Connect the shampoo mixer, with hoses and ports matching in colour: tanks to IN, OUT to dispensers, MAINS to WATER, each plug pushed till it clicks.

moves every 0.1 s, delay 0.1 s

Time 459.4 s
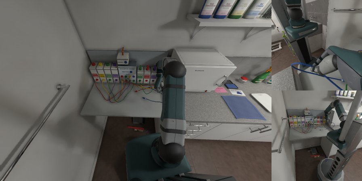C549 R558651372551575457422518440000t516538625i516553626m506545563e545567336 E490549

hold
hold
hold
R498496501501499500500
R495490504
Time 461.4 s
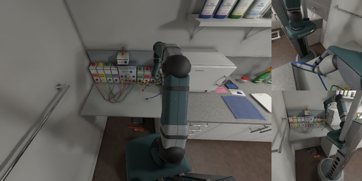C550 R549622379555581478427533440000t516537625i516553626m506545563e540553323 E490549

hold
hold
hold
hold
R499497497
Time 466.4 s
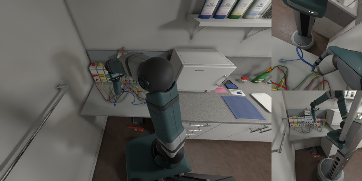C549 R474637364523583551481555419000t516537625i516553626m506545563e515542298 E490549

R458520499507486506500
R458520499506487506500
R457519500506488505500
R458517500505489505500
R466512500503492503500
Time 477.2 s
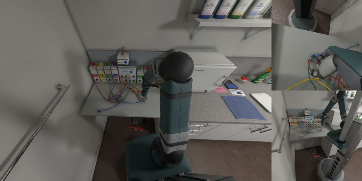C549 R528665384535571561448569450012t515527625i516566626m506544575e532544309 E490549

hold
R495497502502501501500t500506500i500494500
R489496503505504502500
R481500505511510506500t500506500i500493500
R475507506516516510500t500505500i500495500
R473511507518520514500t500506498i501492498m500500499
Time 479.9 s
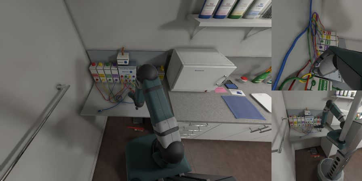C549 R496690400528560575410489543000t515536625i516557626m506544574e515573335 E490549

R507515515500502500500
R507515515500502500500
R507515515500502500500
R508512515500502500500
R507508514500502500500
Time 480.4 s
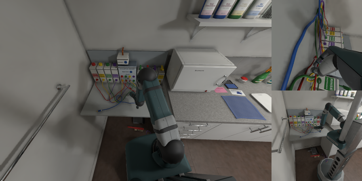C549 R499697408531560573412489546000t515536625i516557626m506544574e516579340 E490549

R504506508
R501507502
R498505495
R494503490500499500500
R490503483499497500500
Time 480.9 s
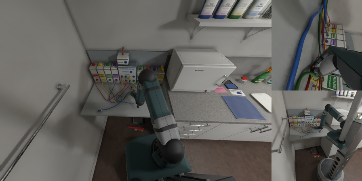C549 R501700411532560573413489548000t514536624i516557626m506544574e516583342 E490549

R488503477499496500500
R487503474499496500500i500500499
R486503474499496500500
R487503474499496500500
R490503473499496500500
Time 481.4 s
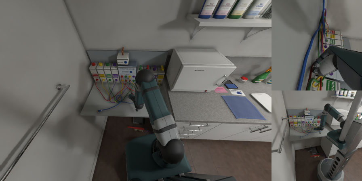C549 R495700401528560575410488542000t514536624i516558625m506544574e512582340 E490549

R492503473499496499500t502499500
R495503474499497499500i500498500
R496503477499497500500
R498503482t502503499i501497499
R499503489t502509498i501492497m500500498
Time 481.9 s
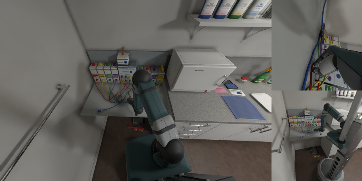C549 R492700388523560577408488537000t514537624i516558626m506544574e508581338 E490549

R500502495t502511497i502489496m500500497
R500497499t502511497i502488496m500500497
R500489500t502507497m500500497
R502476500t501503499i501494498m500500497
R505465497500501500500t500492502i499503502m500499503
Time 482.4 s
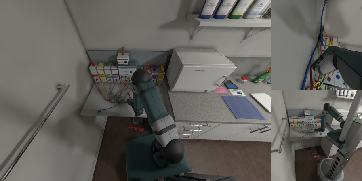C549 R492698387523561576408489537000t515544622i516554624m506544570e509576335 E490549

R511457493
R514457490500502500500
R511471493i500501500m500501502
hold
hold
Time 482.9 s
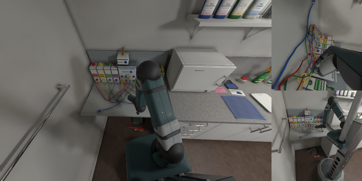C549 R496680384525561576408489539000t515537624i516557626m506543574e514561326 E490549

hold
hold
hold
hold
hold
hold
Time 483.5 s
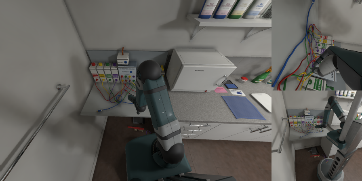C549 R496680384525561576409489539000t515536624i516557626m506544574e515560325 E490549

R500496501499502503500t500491500i499509500
R500493503497504506500
R500493506494508513500
R501496507490512520500
R501498508489515524500
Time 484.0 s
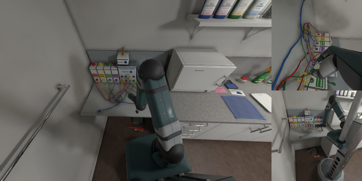C549 R496678385522568570414480547011t515528624i515566626m507544574e516558324 E490549

R501499508489516525500
R501500508489516525500
R502501507489516525500
R502502507490516525500
R502503507490516525500
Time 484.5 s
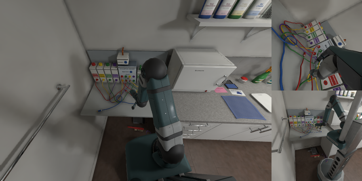C549 R496679388504587549446460574012t515528624i515566626m507544574e519557324 E490549

R502504507490516525500
R503504506490517525500
R503505507490517525500
R503505507491517525500
R502506506491517525500
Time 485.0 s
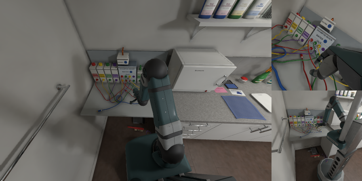C549 R496681391476590536489461591012t515528624i515566626m507544574e521559327 E490549

R502506506491517525500
R503507506491517525500
R503508506491517524500
R502509507492517524500
R501510507493516523500
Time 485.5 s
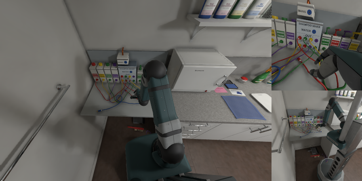C549 R496684394448579533531482593012t515528624i515566626m507544574e522563331 E490549

R500511507495511517500
R500510505497506509500
R500505503498503504500
R501501501499501501500
hold
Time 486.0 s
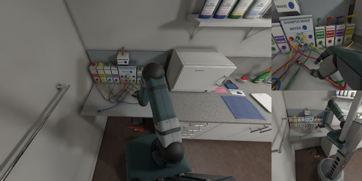C549 R495688397437569536547497588012t515528624i515566626m507544574e521569335 E490549

hold
hold
R499504500t500504499i500496499
R499508501t501508498i501492498m500500498
R498512502t500503499i500496499m500500499
R497515502t501506499i501494499m500500498
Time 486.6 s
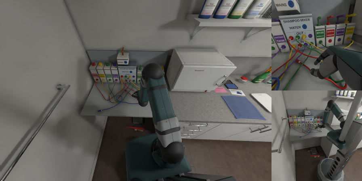C549 R495690397437569536547497588005t516532623i516561624m507544573e521570336 E490549

R497517502500499500500t499496501i499504501m500500501
R497516502
R498512502
R499508501t500498501
Ri500501500
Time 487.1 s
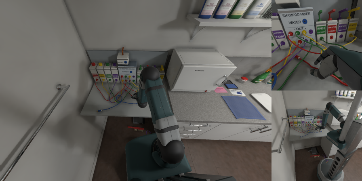C549 R493698398437569535546497589009t515530624i515564625m507544574e519577340 E490549

R500501500
hold
Rt500506500i500496500
hold
Rt500506500i500496500
Rt500505500i500496500
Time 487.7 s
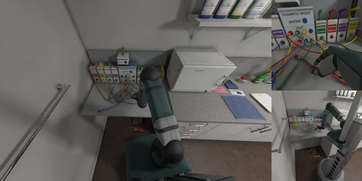C549 R493698398437569535546497589003t515534625i515561625m507544574e519578340 E490549

Rt500505500i500496500
Rt500505500i501496500
Rt500505500i501495500
Rt500506500i501495500
Rt500507500i501494500
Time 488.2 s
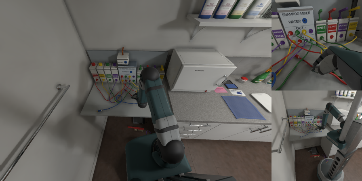C549 R493698398437569535546497589000t515539625i516557626m507544574e519578340 E490549

Rt500507499i501493499
Rt500507499i501491498
Rt501512497i501490497
Rt502525491i503479491m500500498
Rt504536485i506468485m500500497
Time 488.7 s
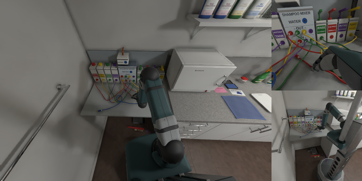C549 R493698398437569535546497589000t515541626i516556627m507544574e519578340 E490549

Rt504538482i506465481m500500497
Rm500500497
Ri506466482m500500497
Rm500500497
Rm500500497
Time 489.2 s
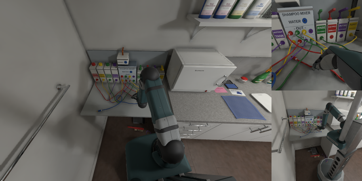C549 R493698398437569535546497589000t514543625i517554626m507544570e519578340 E490549

Rm500500497
Rm500500497
Rm500500497
Rm500500497
Rt505532485i506470484m500500499
Rt503515493i503484492m500499503
Rt501494499i500501498m500500505
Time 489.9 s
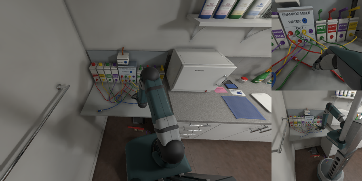C549 R493698398437569535546497589000t514543625i516554626m506545565e519578340 E490549

Rt501489499i499508499m500500506
Rt500488498i497509499m500500506
Rm500500502
Rt500496500i499503501m500500502
Rt500500501i500500501
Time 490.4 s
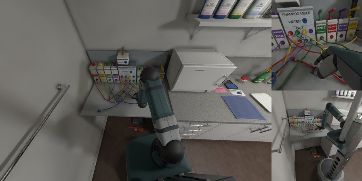C549 R493698398437569535546497589007t515531623i515563625m507544572e519578340 E490549

hold
Rm500499501
R500501500
R499503500
R499504500
hold
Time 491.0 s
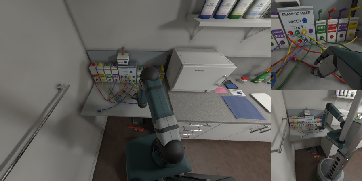C549 R493699398437569535546497589006t515531625i515562626m507543574e519579340 E490549

hold
hold
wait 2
Rt500506500i501494500
hold
R500499500t500506500i501493500
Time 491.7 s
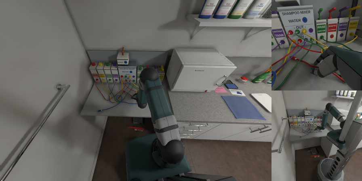C549 R493699398437569535546497589002t515534625i516560626m507543574e519579341 E490549

Rt500506500i500493500
Rt500505500i500494500
Rt500507499i501493498
Rt500510499i501492498
Rt500509497i501493498
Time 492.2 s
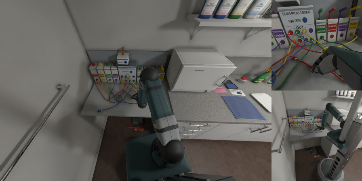C549 R493699398437569535546497589000t515536626i516553626m507543574e519579340 E490549

Rt502518493i503484494m500500498
Rt503526489i505474489m500500497
Rt503529488i505472487m500500497
Rm500500497
Rm500500497
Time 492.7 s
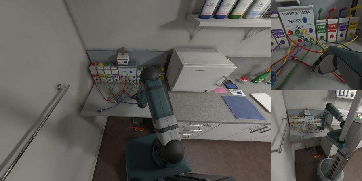C549 R493699398437569535546497589000t515538626i516553626m507544571e519579340 E490549

Rm500500497
Rm500500497
Rm500500497
Rm500500497
Rm500500497
Rm500500497
Rm500501498
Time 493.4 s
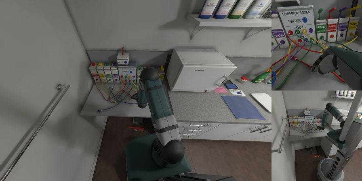C549 R493699398437569535546497589000t515538626i517553626m507544565e519579341 E490549

Rm500501498
hold
hold
hold
R504500496
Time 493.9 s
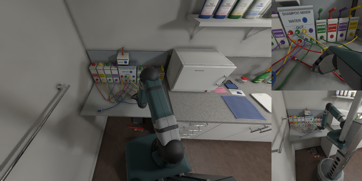C549 R493699398437569535546497589000t515538626i517553626m507545563e519579341 E490549

R509499492500501500500
R516498487500502500500
R520497484500503500500
R522496482500504500500
R522496482500504500500
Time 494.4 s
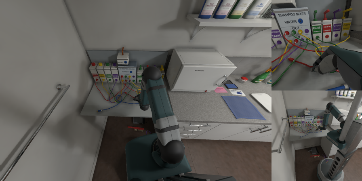C549 R501698392439569538550497587000t515538626i517553626m507545563e522577340 E490549

R523496483500504500500
R523496484500505500500
R524496484500505500500
R523497484500505500500
R519498488500504500500
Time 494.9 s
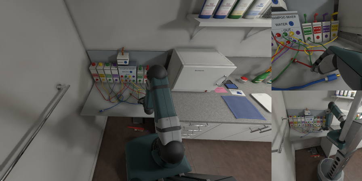C549 R513696384442569543557497582000t515538626i517553626m507545563e529575340 E490549

R514499492500503500500
R508500496500502500500
hold
hold
hold
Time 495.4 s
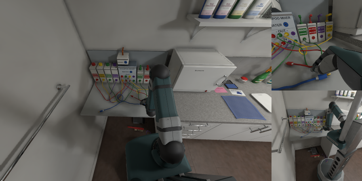C549 R517696381443569545559497581000t515538626i517553626m507545563e531575341 E490549

hold
R500500500t502526489i504476489m500500501
Rt501512495i502490496m500499505
Rt500496498i499507499m500499509
Rt499490499i498512499m500501508
Rt499488499i498514498m499500508
Rt500489500i499510500m499499506
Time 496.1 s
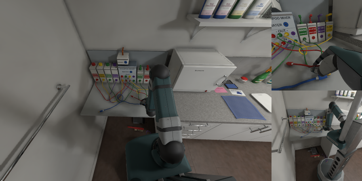C549 R517696382443569545559497581005t515532624i516561625m507545571e531575341 E490549

Rt500496500i499504500m500499502
Rt501500500i500500501
Rt500502500
hold
hold
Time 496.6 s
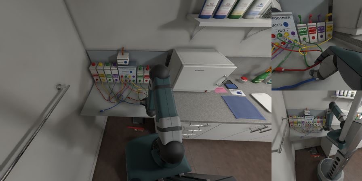C549 R517696382443569545559497581013t515527624i515567625m506544574e531575341 E490549

hold
R499496501
R498488502
R490478506500498500500
R476469513500495500500
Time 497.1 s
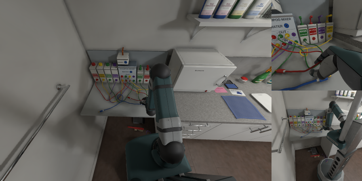C549 R516693382443569544559497581012t515527624i515567626m506544574e531573339 E490549

R474472515500494500500
R484485508
R496496502
hold
hold
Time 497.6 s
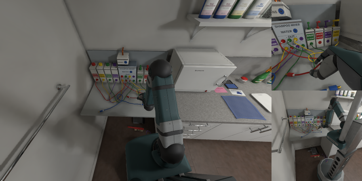C549 R508684386440569541554497584012t515527624i515567626m506544574e528563332 E490549

hold
hold
R500500500
R499498501
R498494502
R494490504500498499500
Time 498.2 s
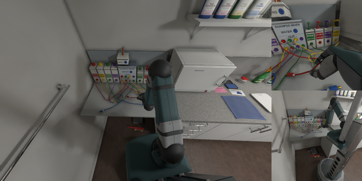C549 R508683386440569541554497584012t515527624i515567626m506544574e528563332 E490549

R487490508499496497500
R481492513498494495500
R478496517497492494500
R476500517496492493500
R476503517496492493500
